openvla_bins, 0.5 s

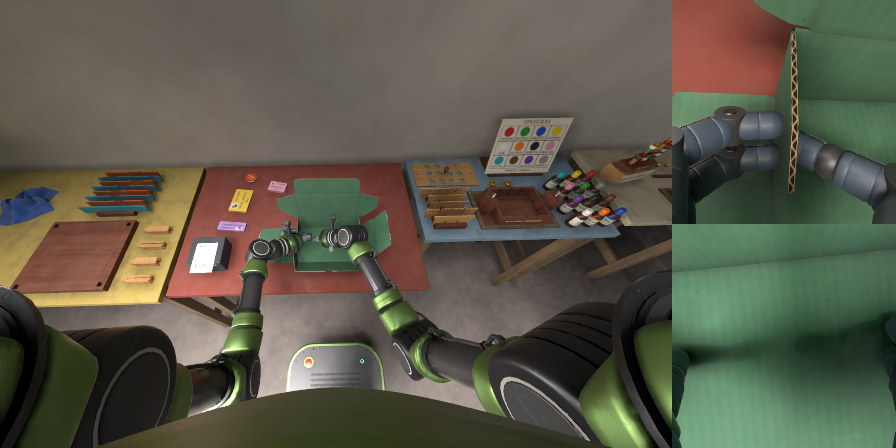R -12 63 975, 3 11 99, 100 -2 -3, 126, tips 0 -75 146, 12 74 146, -12 73 147. L -148 34 975, 12 -28 95, 99 3 -12, 0, tips 0 7 129, 12 -8 130, -12 -9 131. Base. Camera 882, 0 -53 -85

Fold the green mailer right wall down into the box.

128 107 99 128 128 128 217 128 128 128 128 128 128 128 128 128 128 128 129 128 128 128 1 128 128 128 128 128 128 128 128 128 128 128 128
